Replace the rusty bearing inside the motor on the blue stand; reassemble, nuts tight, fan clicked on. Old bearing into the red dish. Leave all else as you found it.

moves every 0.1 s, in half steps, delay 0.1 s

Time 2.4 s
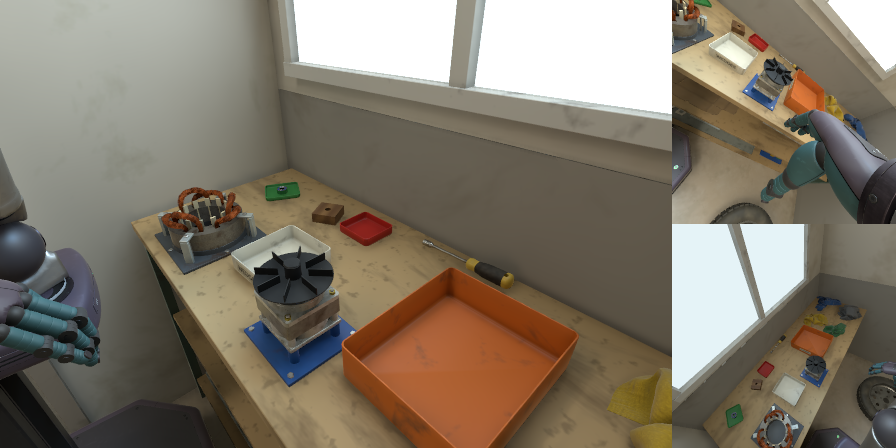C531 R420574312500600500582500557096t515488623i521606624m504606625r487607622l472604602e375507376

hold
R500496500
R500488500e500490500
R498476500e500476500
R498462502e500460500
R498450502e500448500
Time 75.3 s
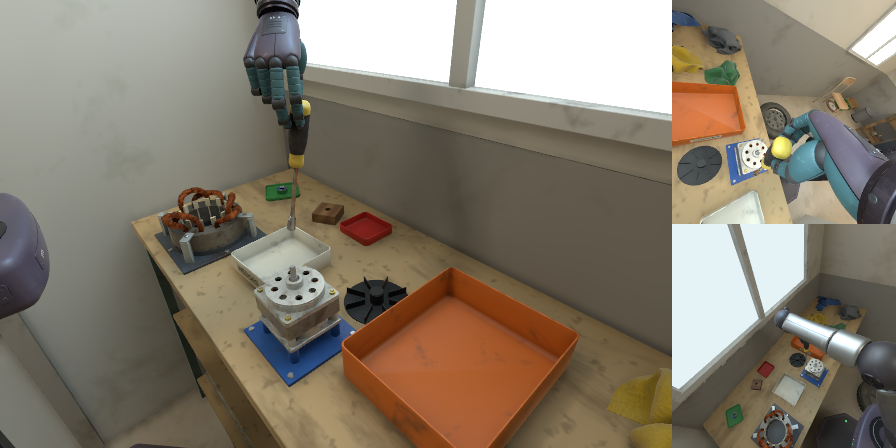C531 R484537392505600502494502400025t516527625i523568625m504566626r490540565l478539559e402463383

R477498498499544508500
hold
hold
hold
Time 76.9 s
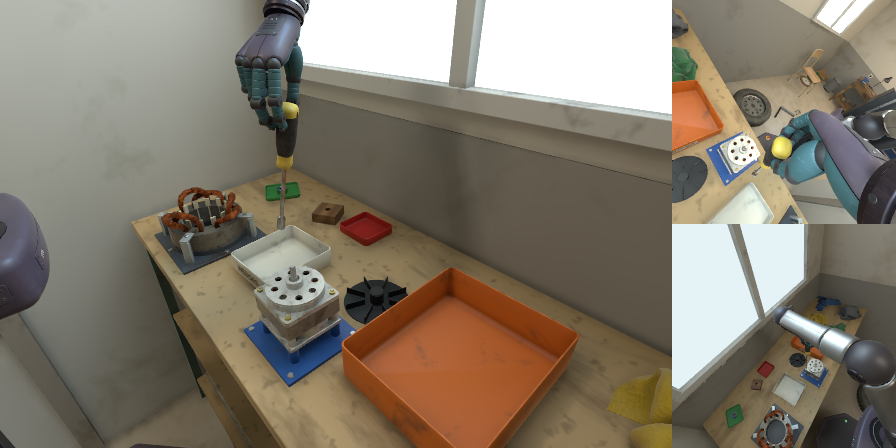C531 R480537392500600500462500407025t516528625i523568625m504566626r490540565l478539559e408467386

R489510504489500480500
R489514504487500476500
R489522504486500478500
R491534505486500478500
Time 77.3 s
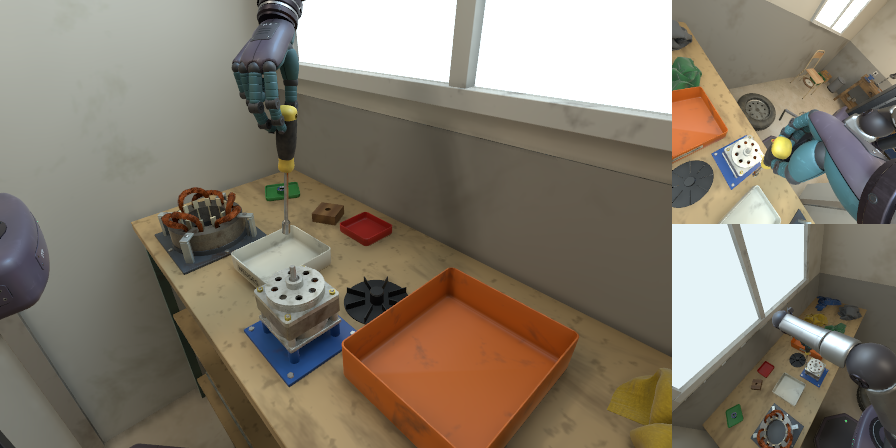C531 R479538392506600496462499408025t516528625i523568625m504566626r490540565l478539559e404466387

R492546503490500484500e494504513
R496554500
R496558498496500494500
R497556497499500497500
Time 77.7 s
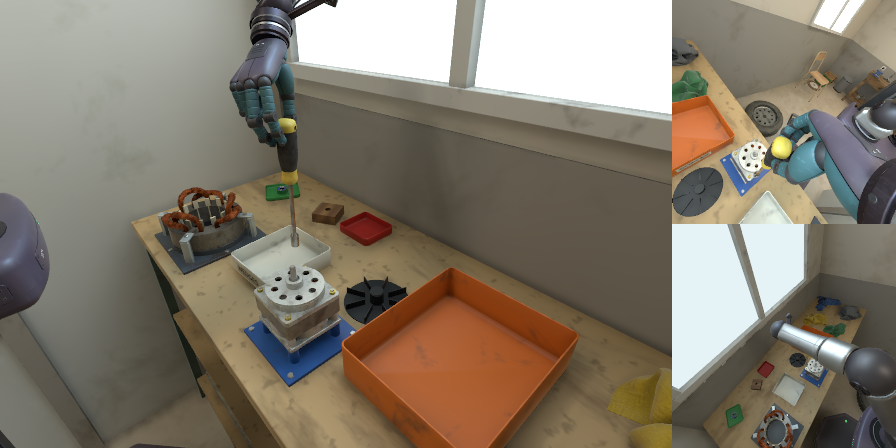C531 R478545393517598489462496408025t516528625i523568625m504566626r490540565l478539559e403466390

R499540497
hold
R499508497
hold
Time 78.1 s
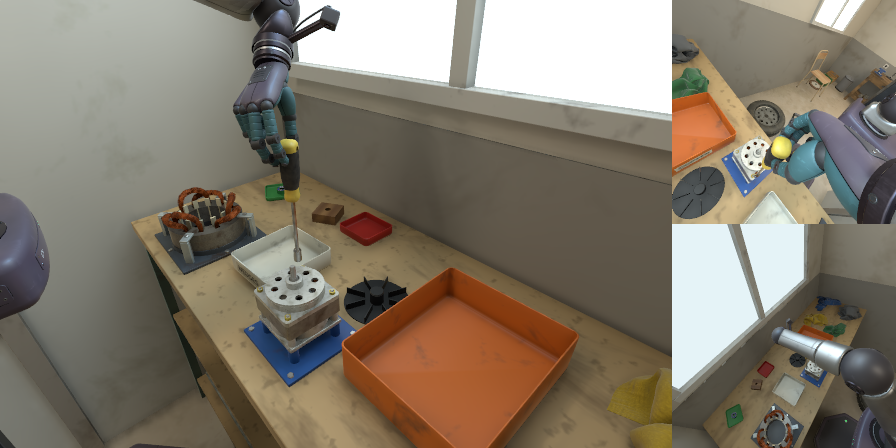C531 R478552393518598488462496408025t516528625i523568625m504566626r490540566l478539559e404467391

hold
hold
R497498497500476500500
R498498495500450500500
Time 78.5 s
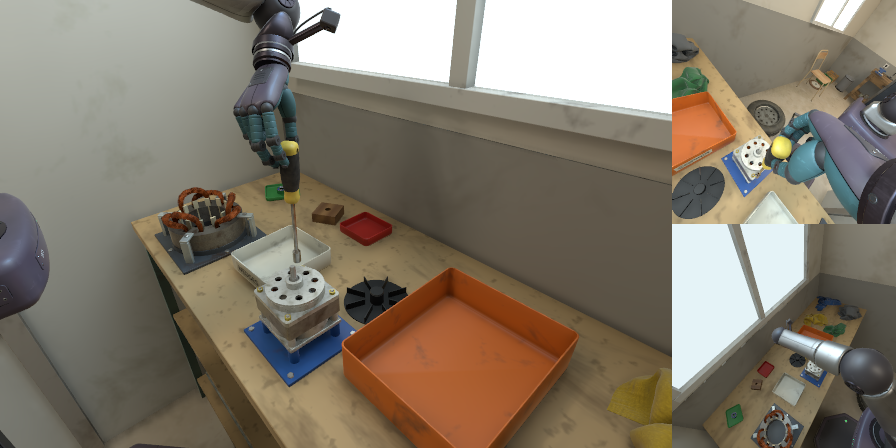C531 R478552393518598489462496408025t516528625i523568625m504566626r490540566l478539559e404467391

R495498491500416500500
R497496488500392500500
R497498488500376500500
R500498487500368500500
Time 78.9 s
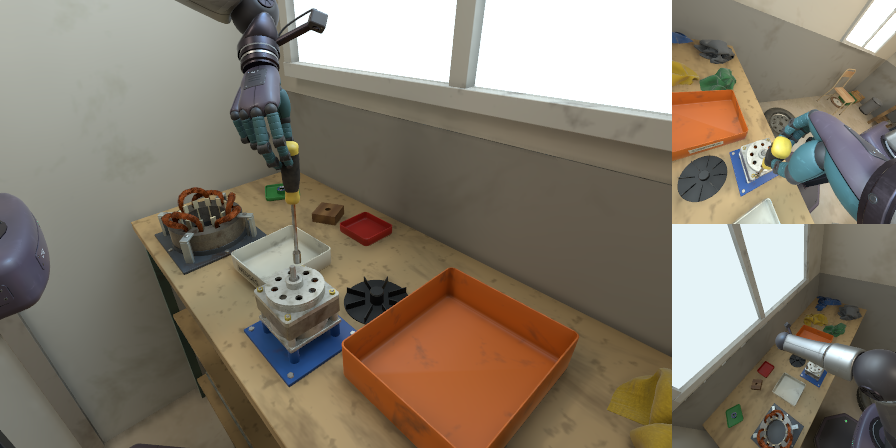C531 R478552392521598495494496400025t516528625i523568625m504566626r490540566l478539559e397462386

R501498489500364500500
R501498489500364500500
R501498492500372500500
R501498492501380498500
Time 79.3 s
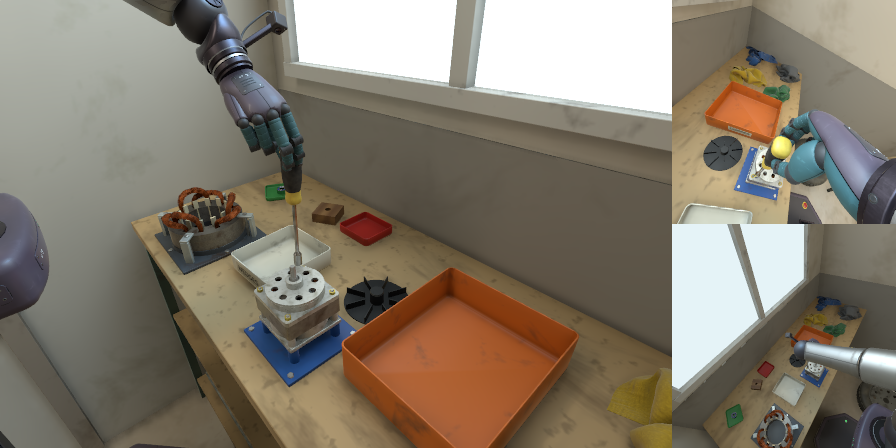C531 R479552391519598510559497419025t516528625i523568625m504566626r490540566l478539559e386454373

R503498493501394498500
R503496493501414498500
R505496494501432498500
R505496494501444498500
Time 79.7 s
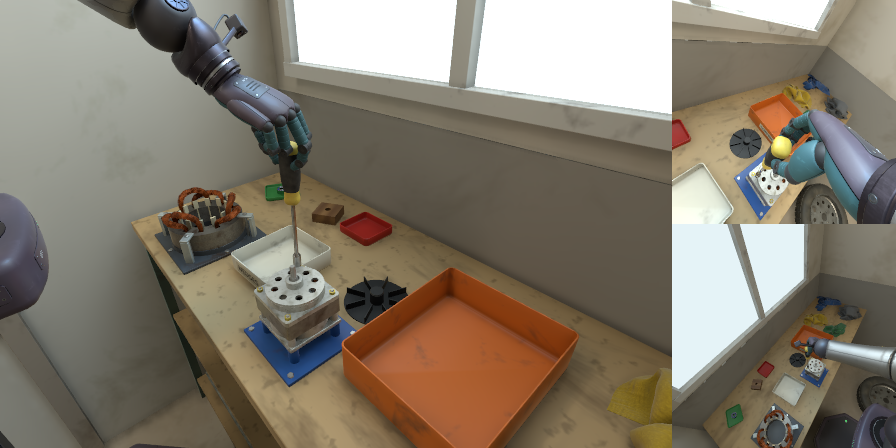C531 R479552391510598518592498460025t516528624i523568625m504566626r490540566l478539559e380451362

R506498496501448498500
R504498495501448498500
R504496495501448498500
R504496495501448498500e527504446
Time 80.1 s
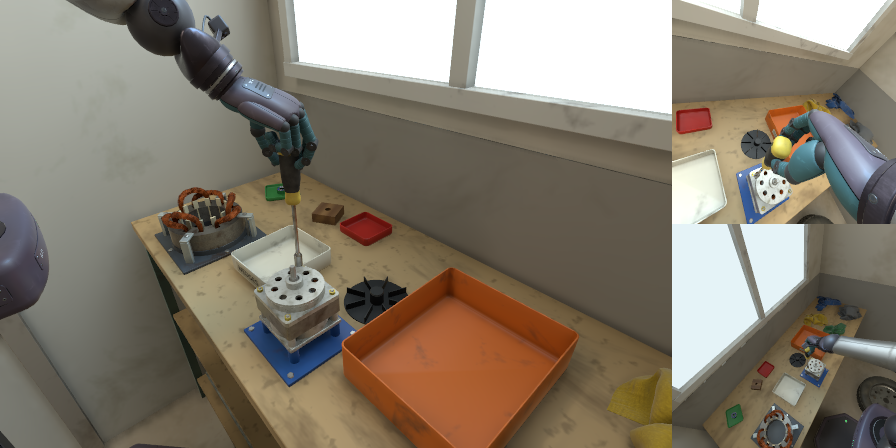C531 R479552391504598521600498493025t516528624i523568625m504566626r490540566l478539559e382451357

R506496496501450498500
R505496498502462496500
R503496499
hold
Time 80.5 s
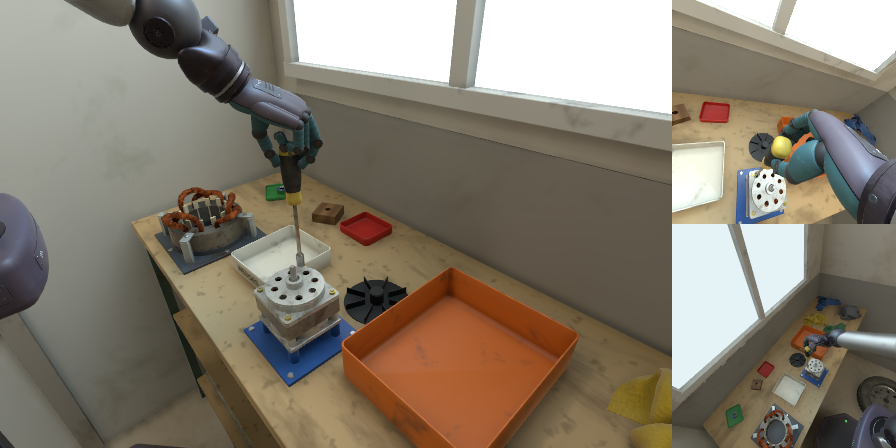C531 R480552390499598521598497518025t516528624i523568625m504566626r490540566l478539559e386451349

hold
hold
hold
R496502498502500501500
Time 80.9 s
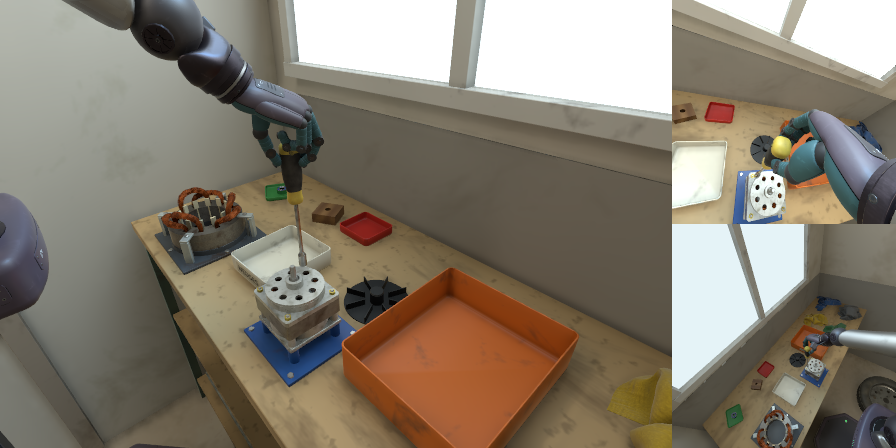C531 R480552391499598522597496523025t516528624i523568625m504566626r490540566l478539559e386452347

R496506498504500502500
R496508498506500501500
R496508498
R496508498504500500500
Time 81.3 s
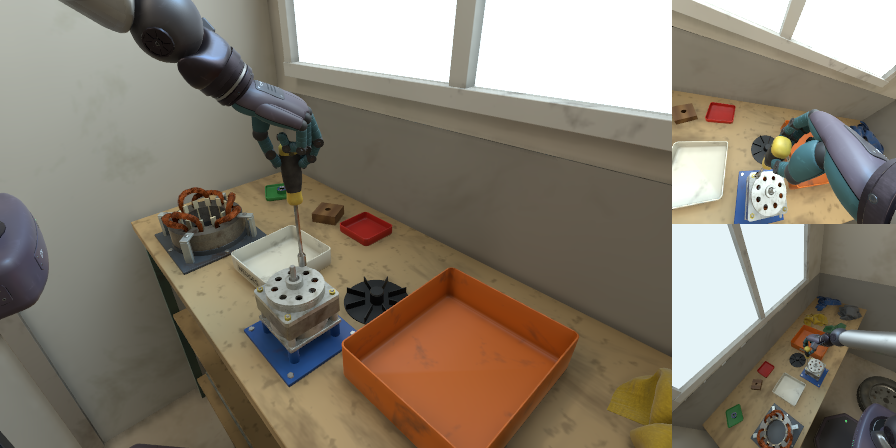C531 R480553391499597523597496523025t516528624i523568625m504566626r490540566l478539559e387452347

R495510498504500502500
Rt499499500m500498499
R496508498m500497499
Rt498498500m501496498
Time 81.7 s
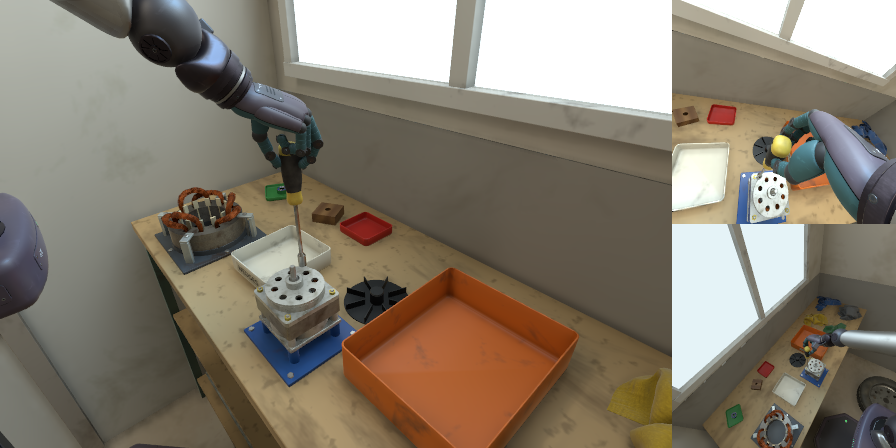C531 R480553391499597525597495522025t517528624i523569625m504566626r490540566l478539559e387452345

Rt499505500m500499500
Rt500513499m500501500
Rt501518498
hold
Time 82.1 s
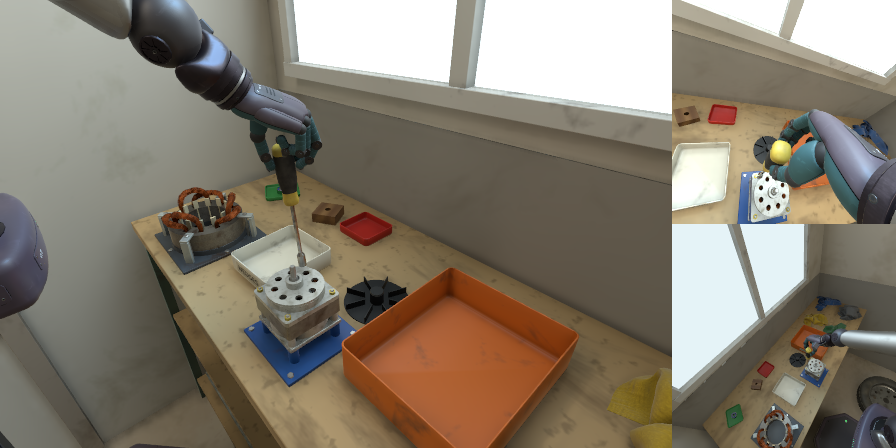C531 R479553391498597526597496522028t515519625i522561623m504564625r490540566l478539559e388452345

R498508499502500501500
R498508499504500500500
R498510499506500501500
Re509504489
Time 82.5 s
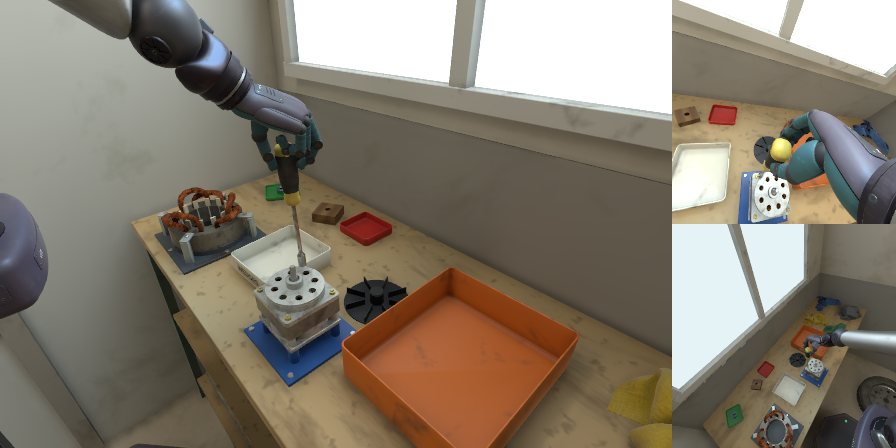C531 R479553391498596526597496522027t515523626i523564624m504564625r490540566l478539559e388452345

R498512499505500502500
R498514499
hold
hold
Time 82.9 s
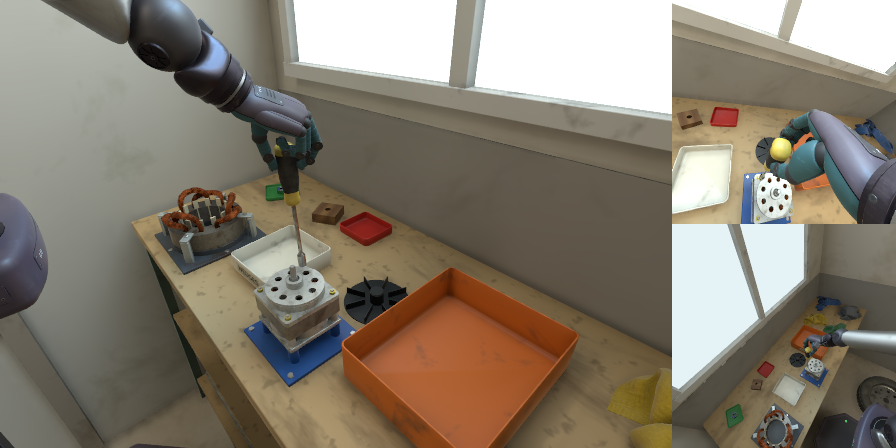C531 R479553391498596529597496522026t515523626i523564624m504564625r490540566l478539559e389452343

hold
R498512499500498500500
hold
hold
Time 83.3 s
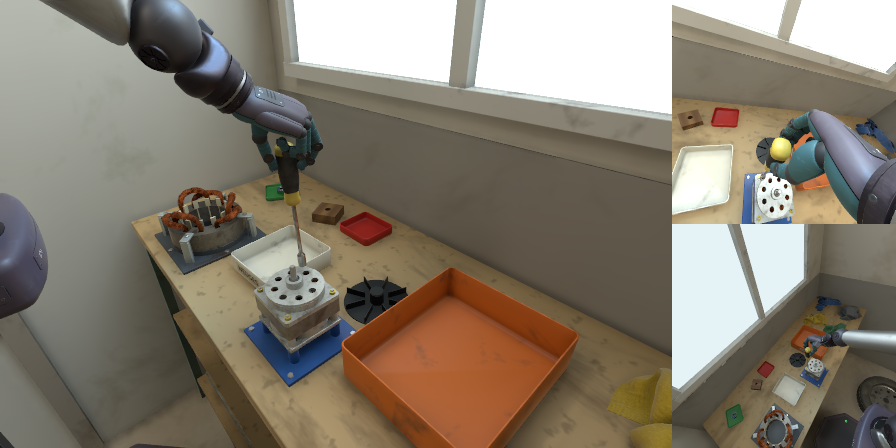C531 R479553391497595530597496522026t515523626i523564624m504564625r490540566l478539559e389453343

hold
R497512501502500501500
R497512501504500502500
R497514501505500502500
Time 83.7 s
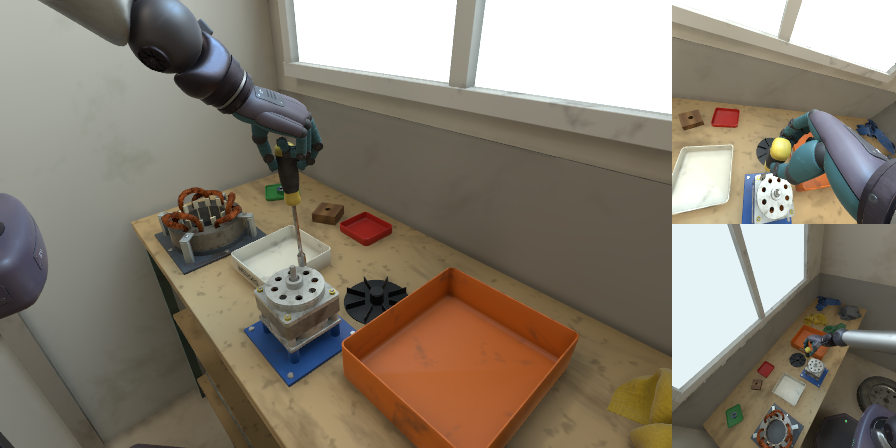C531 R479553391497595530597495523026t515523626i523564624m504564625r490540566l478539559e389453342

R498514499
R498516499504500502500
R498516499504500502500
hold
